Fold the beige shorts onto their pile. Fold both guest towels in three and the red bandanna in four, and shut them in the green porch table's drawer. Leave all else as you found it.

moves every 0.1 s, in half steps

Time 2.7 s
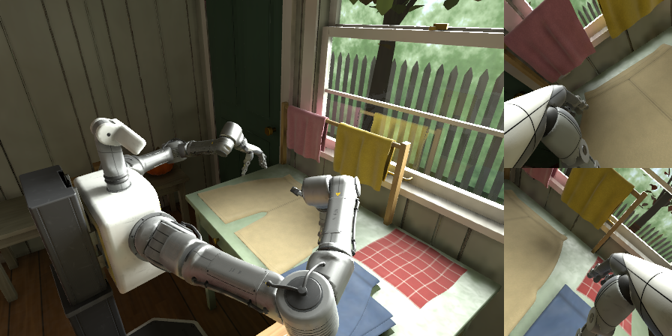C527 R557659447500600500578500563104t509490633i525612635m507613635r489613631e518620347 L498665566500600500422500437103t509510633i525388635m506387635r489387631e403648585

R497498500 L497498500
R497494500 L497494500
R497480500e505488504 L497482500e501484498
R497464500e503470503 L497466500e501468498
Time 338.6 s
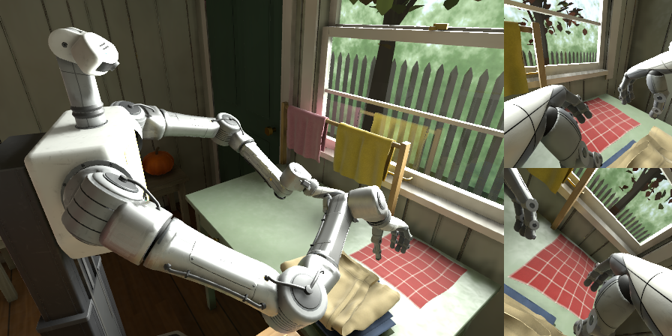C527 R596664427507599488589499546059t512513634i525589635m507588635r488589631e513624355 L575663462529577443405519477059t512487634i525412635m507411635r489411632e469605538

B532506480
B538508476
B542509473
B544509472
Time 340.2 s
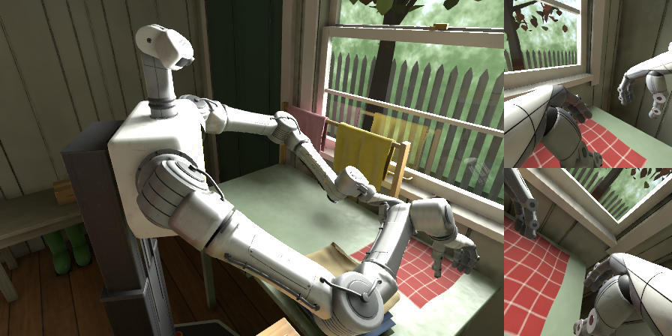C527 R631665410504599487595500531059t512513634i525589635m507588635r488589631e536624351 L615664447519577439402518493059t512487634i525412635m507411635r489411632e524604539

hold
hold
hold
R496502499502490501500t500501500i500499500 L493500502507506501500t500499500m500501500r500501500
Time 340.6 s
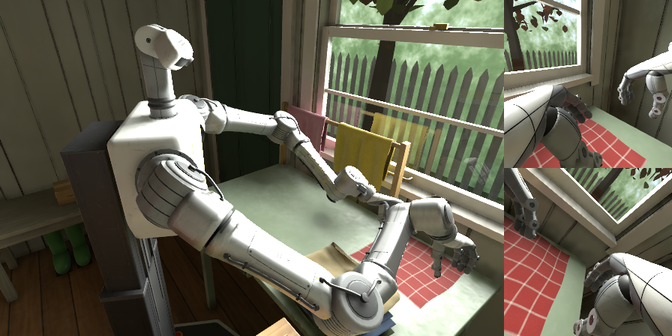C527 R630664410504599487595500531059t512513634i525589635m507588635r488589631e536624351 L614663447519577439402519493059t512487634i525412635m507411635r489411632e524604539

R492506501503480503500m500499500r500499500 L486504504516510500500i500501500
R488506498503476503500 L482504506518512500500t500495500i500502500r500501500
R486508498503476503500t500501500i500499500m500498500r500498500 L479506506520512501500t500499500i500501500m500501500r500501500
R484510500503476503500t500504499i500498500m500499500 L475508508519512503500t500497500i500502500m500501500r500501500
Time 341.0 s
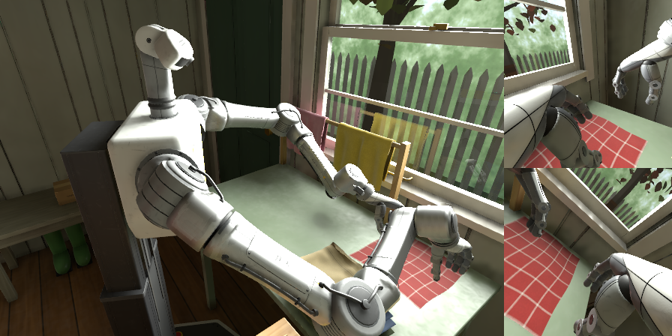C527 R628667410504599490588501548057t513514634i525587635m507587635r488588631e535624347 L610666449513585449402518505055t513484634i525413635m507412635r489412632e526596540

R486510498503476503500t500501500i500499500m500499500 L473510511519512503500t500500499i500501500m500502500r500502500
R484510500503476503500t500502500i500498500m500499500r500499500 L471512513520512501500t500500499
R484512500503474503500t500500501r500499500 L468512513520512501500t500500501i500501500
R484514500503474503500t500504500i500498500m500499500r500499500 L467514512519512503500t500497500i500502500r500501500
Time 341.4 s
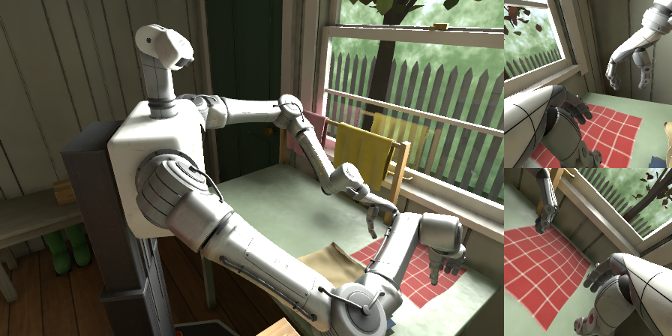C527 R625670410504600492577502564053t513517635i525585635m506586635r488586631e534623343 L604669452509591460402516515053t513484634i525414635m507414635r489414632e528588540

R482514500503476503500t500501500m500499500r500498500 L467514512519512503500t500492500i500504500m500502500r500501500
R482516500503478503500m500499500r500499500 L466516513520514501500t500499500i500501500m500501500e514460483
R483516499505476504500i500499500m500498500r500499500 L466518513520514501500m500501500r500502500e514462480
R483516499505476504500r500499500 L467518512519512503500m500501500e511472483
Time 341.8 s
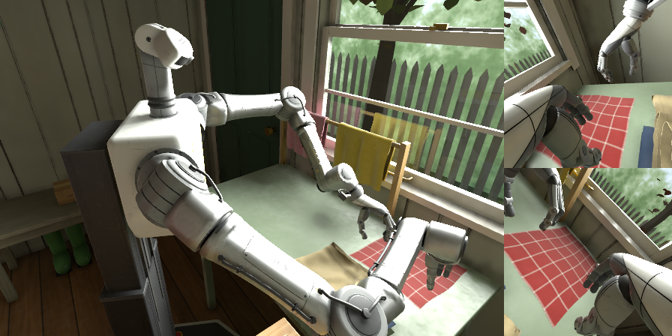C527 R622674410503600495564501577050t513518634i525584635m506584635r489585631e534622341 L597673455505596473404512527049t513482634i525416635m506415635r489415632e530580538

R483518499503476503500t500501500i500499500r500498500 L468518510519512503500t500501500i500501500e512474479
R483520499503476503500i500499500 L468518510519512503500i500501500m500501500e514476477
R484516500503476503500i500499500m500499500 L473516511520512501500t500499500i500501500m500501500r500501500e513474475
R484520500502476504500t500504499i500498500 L473522511520512501500t500496500i500502500
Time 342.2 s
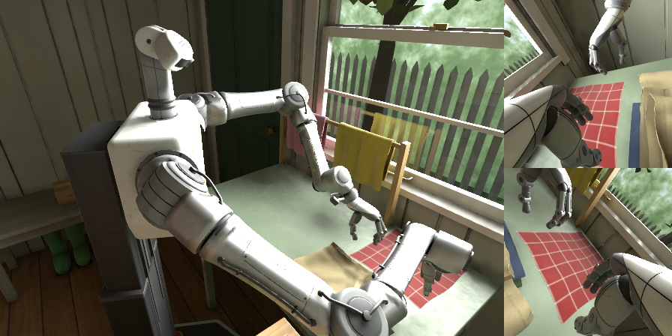C527 R619678410502600498549501587048t513519634i525583635m506583635r489583631e533622340 L591678458502599486407507536048t513482634i525417635m506417635r489416632e532575535

R489514501502476504500t500501500m500498500r500499500 L476516506520512501500t500499500i500501500m500501500r500502500
R489518501503476503500t500504500i500498500 L478520505519512503500t500497500i500502500m500501500
R492518501503478503500t500499500i500499500 L483520504517512501500t500501500i500501500m500501500
R494522501502486501500 L490524502512508502500
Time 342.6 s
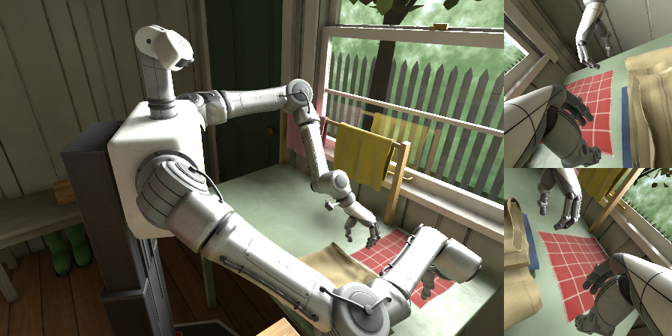C527 R617683410501600500533500594044t514521634i525581635m506581635r489583631e535621342 L587683459501600499411501545045t514480634i525419635m506418635r489418632e534571529

R497526500 L496526502t500501500i500499500
R497530500i500501500 L497530500
R496530502 L497532500
R497530500 L497532500
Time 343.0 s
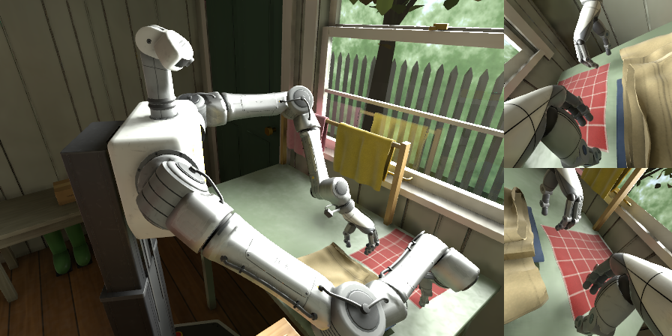C527 R617690410500600500532500595046t513520634i525582635m506581635r489583631e535624345 L587690459500600500411500545046t513480634i525418635m506418635r489418632e535577527

R497526500 L497526500
R497520500 L497520500e502524491
R497514500 L497514500
R497510500 L497510500
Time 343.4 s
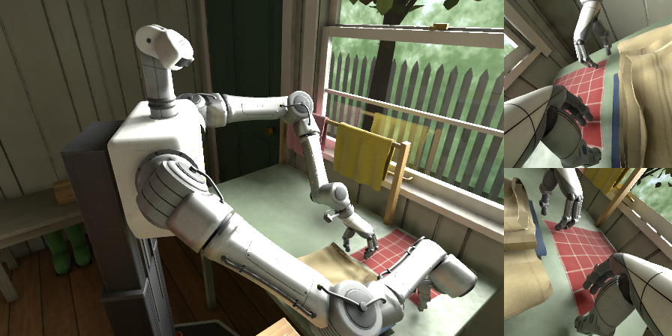C527 R617695410500600500533500595046t513520634i525582635m506581635r489583631e534625347 L587694459500600500411500545046t513480634i525418635m506418635r489418632e535581527

R497508500500500500500 L499508502
R497506500 L499508502
R497504500 L497506500
R496502502
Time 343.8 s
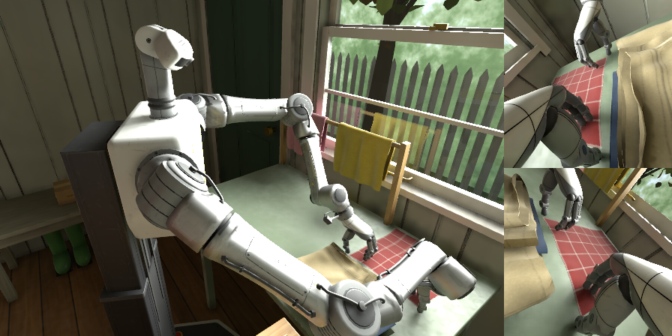C527 R617696410500600500533500595046t513520634i525582635m506581635r489583631e534626348 L587696459500600500411500545046t513480634i525418635m506418635r489418632e535583527

Rm500501500
hold
Li500501500
hold
R497502500m500501501 L499502502
Rt500502500i500499500m500499500r500498500 L499504502t500498500i500501500m500502500r500502500
R497504500t500503500m500500501r500495500 Lt500497499m500501500r500504500
Rt501511499i500495500m500498500r500494500 Lt501490499i500505500m500502500r500505500
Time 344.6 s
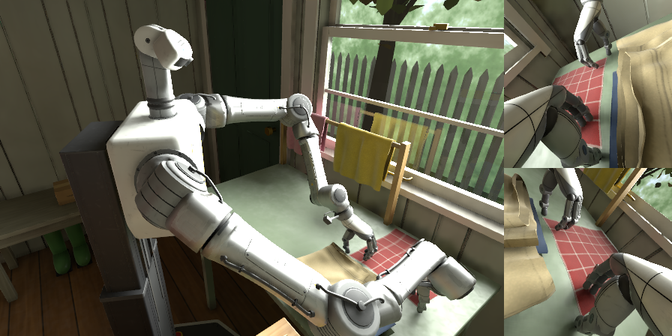C527 R617696410500600500533499595045t514520634i525582635m506581635r489581631e534626349 L587696459500600500411500545045t513480634i525418635m506419635r489419632e535584527

Rt501519496i499490498m500495499 Lt501483497i500509499m500504499
Rt502521496i499488498m500494499r500497500 Lt501482496i499511498m500505499r500503500
Rt499492501i500501500m500501500r500503500 Lt499507501i500500501m500500501r500497500
Rt498487503i501503501m500501501r500502500 Lt498511503i500498501m500500501r500499500
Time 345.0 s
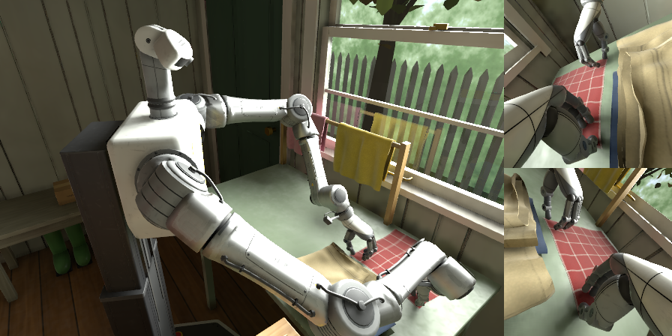C527 R617696410500600501533499595020t517539631i524574634m506576634r489576631e534626349 L587696459500600499411501545023t517463631i525423635m506423634r489424632e535584527

Rr500501500 L496502502i500500501
Rt499493501 Lm500501500
Rt499497501i500499501m500498501r500497500 Lt500499500i500503500m500503500r500503500
Rt500502500i500499500m500499500r500495500 Lt501494499i500503499m500501500r500506500
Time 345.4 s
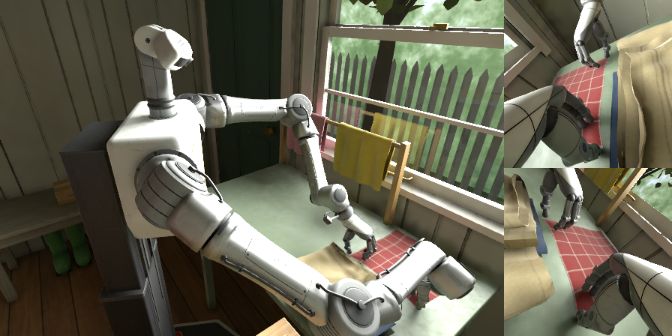C527 R617696410500600501533499595033t515528634i525576635m507577635r489576631e534626349 L587696459500600499411501545034t514474634i525423636m506424635r489424632e535584527

Rt501511498i499495499m500497499 Lt501490498i500505499m500502499
Rt502520494i499490497m500494498r500497500 Lt500501500i500503500m500501500r500499500
Rt502524492i499486497m500493498r500498500 Lt500502500i500504500m500503500r500499500
Rt501516495m500494499r500498500 Lt500499500i500502500m500501500r500502500
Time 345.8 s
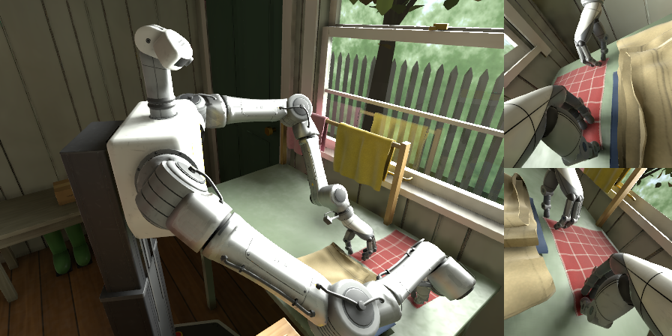C527 R617696410500600501532499595007t518547629i524568633m506571633r489572631e534626349 L587696459500600499411501545030t515471634i525424636m506426635r489426632e535584527

Rt499505499i499494499r500497500 Lt501487497i499507498m500502499
Rt496477507i501510503m500504503r500502500 Lt500501501i500502500m500501501r500500499
Ri501511503 Lt499501501i500503500m500500501r500500499
Ri501512503m500506503 Lt500496499i499506499m500502499r500503500
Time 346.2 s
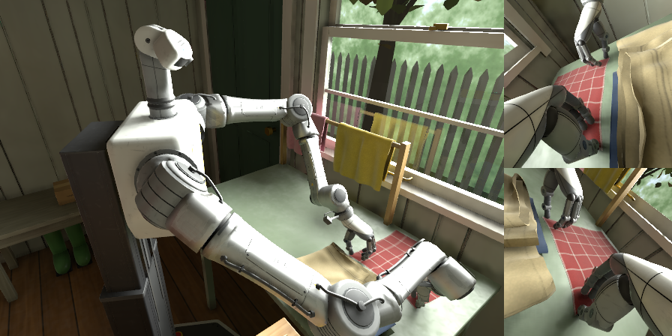C527 R617696410500600500533499595023t516532633i524571635m507571635r489573631e534626348 L587696459500600499411501545025t516468634i525426635m506427635r489428631e535584527

Ri501509502 Lt501488497i499509498m500504499r500504500
Ri501507502 Lt500493498i499506499r500504500
R499498502500500500500 L499498502500500500500t499500500
Lt499501501r500502500
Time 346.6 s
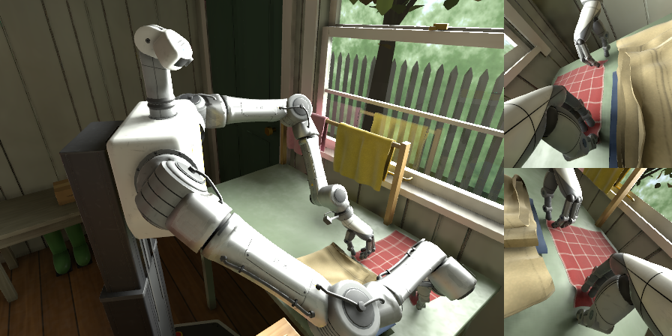C527 R617696410500600501533499595030t515529634i525576636m507575636r489573631e534626348 L587696459500600499411501545012t517460632i524432634m506431634r489433631e535584527

Ri501502500 Lt499500500i500502500m500501500
Lt499499500i500502500r500502500
Ri500501500m500499500 Lt499498500m500502500
Ri500497500m500497500r500498500 Lt500497499i500503499
R497496500t501503500i499492499m500493499r500495500 L498494499t501486495i500508498m500505499r500502500
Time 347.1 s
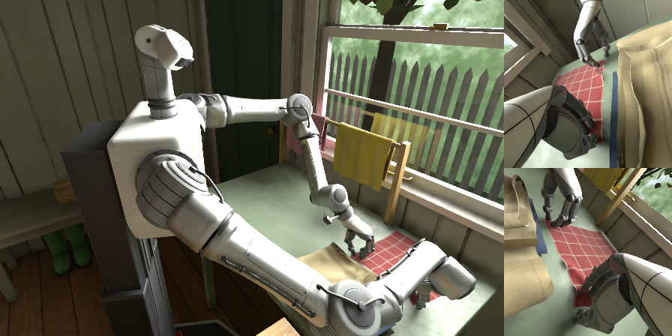C527 R617696410500600501533499595029t515529634i525575636m507573636r489572631e534626348 L587696459500600499411500545007t517458632i524435634m506433634r489435631e535584527

R497490500t500499500i499498499m500500499r500501500 L498488499t501480492i499512496m500507498
R497484500 L499484502t500490496i499506498m500503499r500499500
R496482502t500498500i500502500m500503500r500503500 L499484502t498507503i500498501m500498501r500497500
R498488506500504500500t500498500i500502500m500503500r500503500 L501490498498498499500t496520505i501490502m500490502r500492500
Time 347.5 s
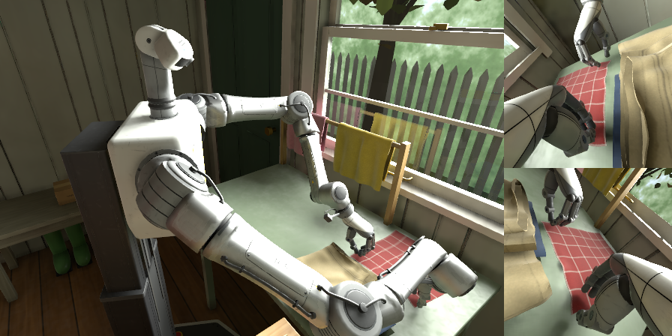C527 R617693410500600501533499594029t515528634i525573635m507573635r489574632e534626347 L587693459500600499411501545000t518453631i524438634m506436634r489434631e535581527

R498494512501508498500t500498500 L505496494500496497500t497516505i501494502m500495502r500497500
R500498518504508498500t500497500i500502500m500503500r500503500 L508498491500494497500t498513502i501493501m500495501r500496500
R502500520504508498500m500501500r500501500 L510498488500494497500t499504500i500499500m500499500r500499500
R502500523503510500500t500498500i500502500m500502500r500502500 L510498488498494496500t499505500i500496500m500496500r500496500
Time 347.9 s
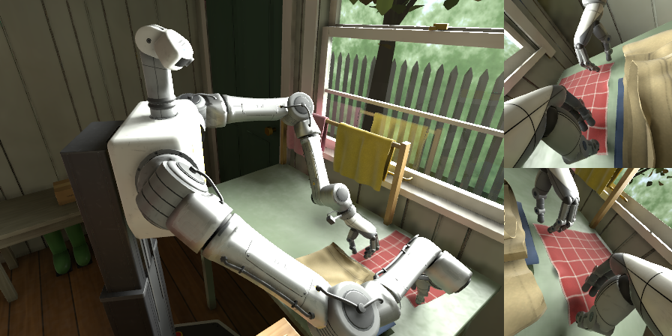C527 R618693413501600503538497592034t514526634i525575635m507576635r489577632e534627348 L589693457502600499409502542022t515469634i525430635m506430635r489429631e535582525

R501500524501510498500i500502500 L512500489498494496500t500501500i500499500m500499500r500499500
R501498521503510497500t500498500i500503500m500502500r500502500 L511500491498494496500t499504500i500496500m500496500r500496500
R500498516503508497500 L506500492500494497500t499506500i500494500m500494500r500494500
R499502507501506498500 L502500494t499506500i500494500m500494500r500494500
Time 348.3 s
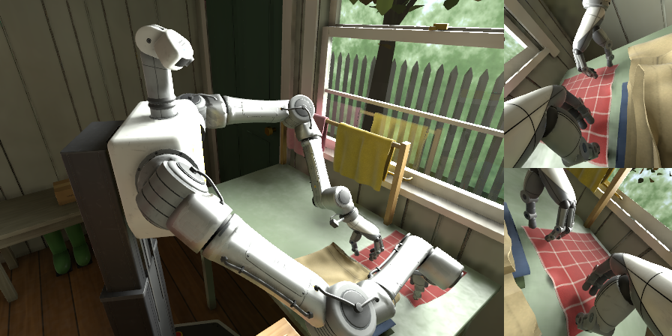C527 R619693418502600504545495589039t514524634i525579635m507578635r489579632e533629350 L592693455504600498407505537034t514474634i525424635m506424635r489423631e536584523

R497506503 L500504497t499504500
R497508500500500500500 L497508500
R497508500 L499510502
R496506502 L499508502
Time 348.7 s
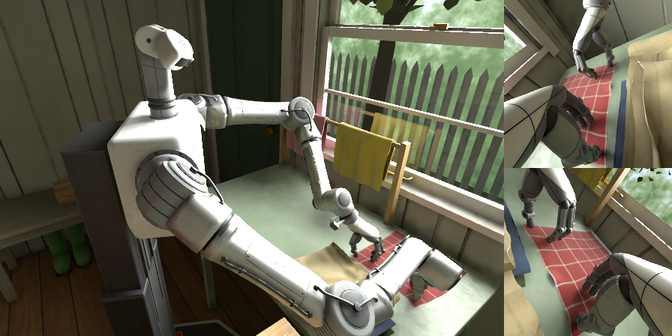C527 R619695418502600504545495589039t514524634i525579635m507578635r489579632e533629351 L592695455504600498407505537039t514477634i525422635m506422635r489421631e536586523

R496506502t500501500i500499500m500499500r500498500 L497506500t500498500m500501500r500501500
R499506502501500498500t500502500r500496500 L498504499498500499500t500497500r500504500
R499506504t501509499i500495499m500498499r500495500 L501504498t501492499i500503500m500502500r500505500
R499506504503500500500t500502500i500498500m500498500r500498500 L503504500498500496500t500498500i500502500m500502500r500501500
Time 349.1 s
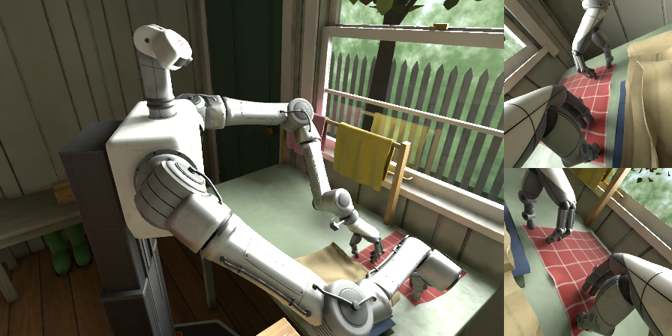C527 R619696418503600505545495589033t515527633i525576635m507577635r489574632e533629351 L593696454505600498407506537033t515473634i525423635m506423635r489425631e536587523

R499506504t500503500i500496500m500496500r500498500 L504504501t500497500i500504500m500504500r500502500e500510497
R499506504504500498500t500501501i500497501m500496501 L504504501500500497500i500504500m500504500r500502500e500510497
R501506506i500496500m500495500r500497500 L506504499500500497500t500495499m500501499r500504500e497514500
R499506504504500498500t500503501i500496500r500497500 L503504500498500496500t500501500i500500501m500501500r500501500e497514500
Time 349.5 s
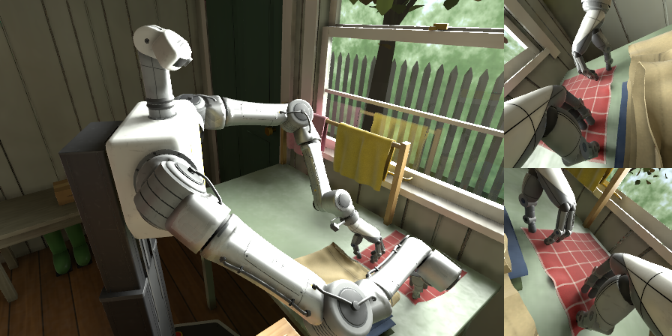C527 R620695419504600506545493589029t515527634i525572636m507571635r489572632e533630352 L594696454507600497408508537027t515470633i525428635m506427635r489428631e536588523

R501508506t501504500i500496500m500496500r500496500 L503504500t500499500i500502500m500504500r500503500e498514499
R499508504504500498500t501505500i500496500m500497500r500497500 L503504500t500499501i500505500m500504501r500504500
R499508504t501505500i500496500m500496500r500496500 L503504500498500496500t500497501i500506500m500504500r500504500
R499508504504500498500t501504500i500497500m500497500r500497500 L506504499i500505500m500505500r500504500
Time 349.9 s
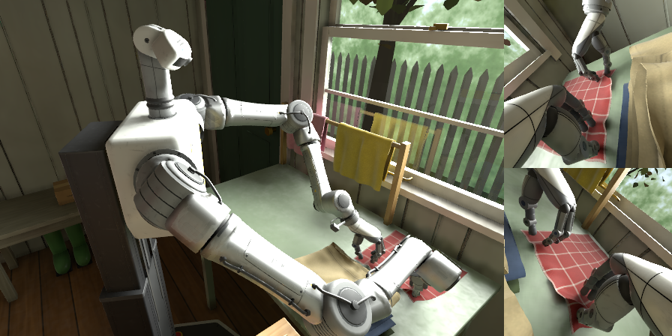C527 R620695420505600508545491589019t515531634i525567636m507567635r489567632e533630352 L594695454509600497408510537021t515469634i525432636m506431635r489432631e535589523

R501508506t501504500i500497500m500496500r500496500 L504506501t501496500i500505500m500505500r500504500
R499508504504500498500t501504500i500497500m500497500r500497500 L504506498498500496500t501496500i500504500m500505500r500504500
R499508504t501504500i500496500m500496500r500496500 L504506498t501496500i500504500m500504500r500504500
R498508506503500500500i500496500m500497500 L503506500498500496500t501497501i500503500m500503500r500503500
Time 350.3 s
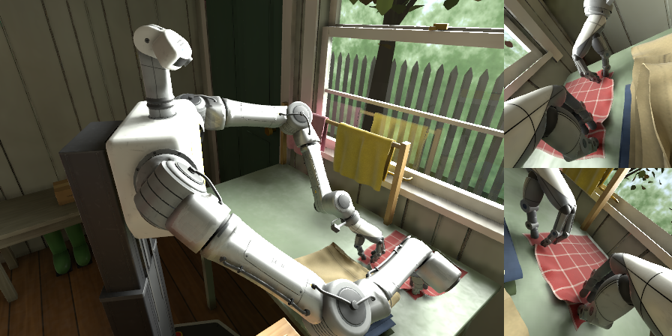C527 R621695421506599510545489588010t516536634i525563636m507562635r489563632e533630353 L596695453511599496408512537011t516465634i525437636m506438635r489437631e535590523

R498508506503500500500t500503501i500496500m500496500r500496500 L503506500t500497501i500504500m500503500r500504500
R498508506504500498500t500503501i500494500m500495500r500494500 L503506500t501496500i500506500m500505500r500505500
R499508504t500503501i500494500m500495500r500494500 L504508498498500496500t501495500i500506500m500505500r500505500
R499510504t501504500i500493499m500495500r500494500 Lt501495500i500507499m500505500r500505500
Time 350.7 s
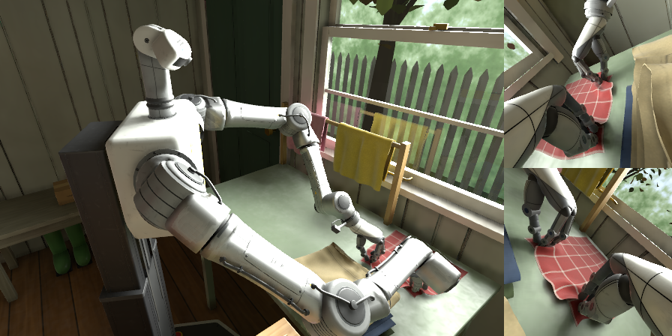C527 R621695422506599512545487588000t517541634i525557636m507557636r489557632e533631353 L597696453513599495408513537001t517459634i525443636m506442636r489442631e534592524

Rt501504500i500494499m500495500r500494500 Li500506499m500505500r500505500
Rt500502500i500496499 Lt500497501m500505500r500505500
Rt502517494i497489496m499495497 Lt501496500m500504500
Rt504533485i494480491m499490494 L499506502t501495500
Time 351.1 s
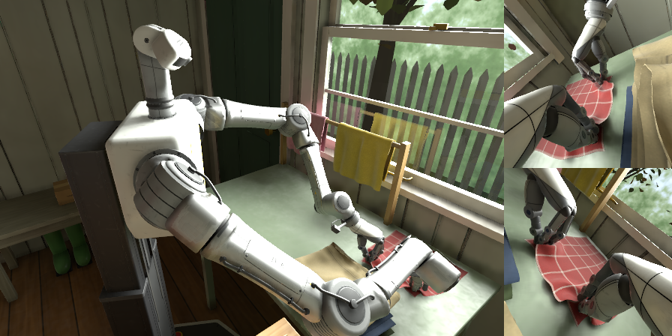C527 R621695422506599512545487588000t517542635i525554636m506554636r489551632e533631354 L597695453513599495408514537000t517456635i526447636m506447636r489448631e534593524

Rt506542476i492475487m499487492 Lt501490498i498506498m500503498
Rt506542477 Lt503476490i495514494m499508495
Rt506541477 Lt505462480i493522489m499512493
Rt505540477 Lt506458475i494526486m499513492
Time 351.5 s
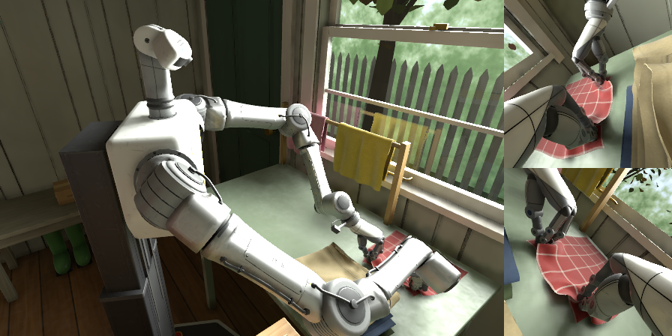C527 R621696422506599512545487588000t518544634i527554636m503551634r489551632e533631354 L597696453513599495408514537000t518452634i524445636m505453633r489448631e534593524

Rt505540478m502490495 Lt506459476i495527486
Rt505539478 Lt505462477m500505497
Rt505540477 Lt505464478
Rt505540477m499489494 Lt505464478i491527486
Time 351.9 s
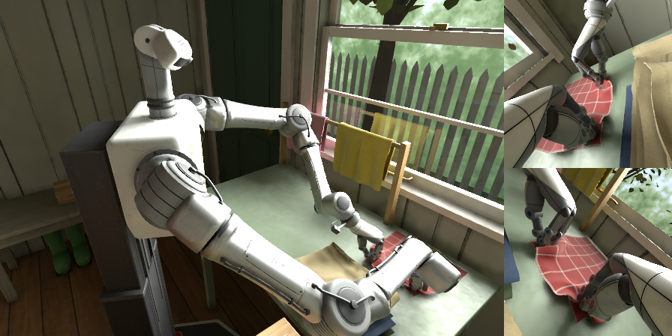C527 R621696422506599512545487588000t518545634i527554636m506551635r489551632e533631354 L597696453513599495408514537000t519449633i527445636m506457630r489448631e534593524

Rt505540477 Lt505464478
R496504499t505540477 L499498502t505464478
R496498499t506540477 L499494502t505464478
R498492499t506541477r500494496 L500488500t505464478
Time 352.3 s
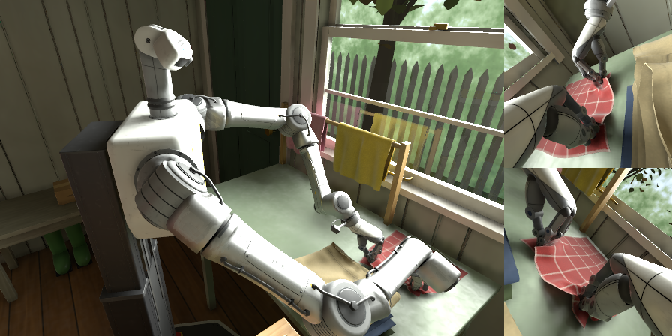C527 R621695422507599512545487588000t518544634i526553635m509553635r489551632e533631353 L597696453513599495408514537000t519449633i527445636m506457630r489448631e534593525

R496488499t506541477 L497482500t505464478
R496482499t506541477 L496480499t505464478
R496480502t505540477 L497480500t505464478
R497482500t505540477 L499482502t505464478
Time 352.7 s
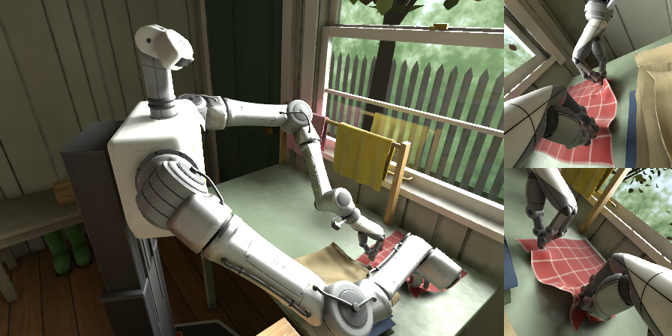C527 R621692422506599512545487588000t518546634i527553635m509553636r489546628e533630352 L597692453513599495408514537000t519449633i527445636m506457630r489448631e535589525

R498486499t505540477 L499486502t505464478
R497490500t505540477 Lt499505501i498501499m501488505r500496500
Rt505540477 L497496500t499506501i499500500
Rt505540477 Li499500500
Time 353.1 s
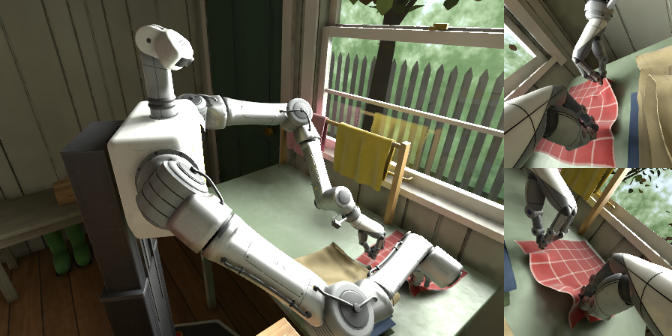C527 R621691422506599512545487588000t518546634i527553635m509554636r489546628e533630351 L597690453513599495408514537000t518451633i527442637m506453632r489445631e535588526

Rt505540477 Lt501497498i498506498m500494503
Rt505540477 Lt500499499i499505498m500494503
Rt505540477 Lt500501499i499504498m500493503
Rt505540477 Lt500501500
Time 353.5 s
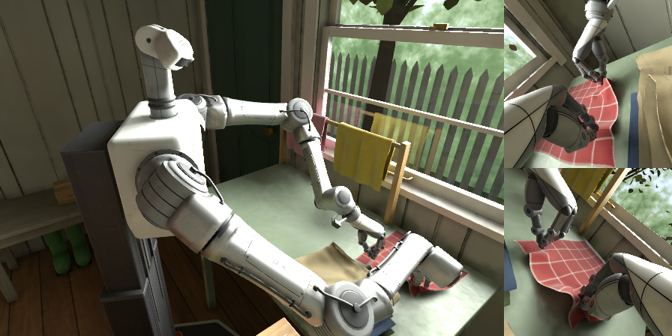C527 R621691422506599512545487588000t518546634i527553635m509554636r489546628e533630351 L597690453513599495408514537000t518451632i527443636m506451632r489444631e535588526

Rt505540477 Li499503499m500494503
Rt505540477
Rt505540477
Rt505540477
Rt505540477
Rt505540477 Lt500501500i499503499m499494503
Rt505540477 L497500500500498503500t499505500i500500499m499492503r500498500
Rt505540477 L498500499502496504500t499508501i500498500m499491503r500496500
Rt505540477 Lt498511501i500492501m500490501r500492500
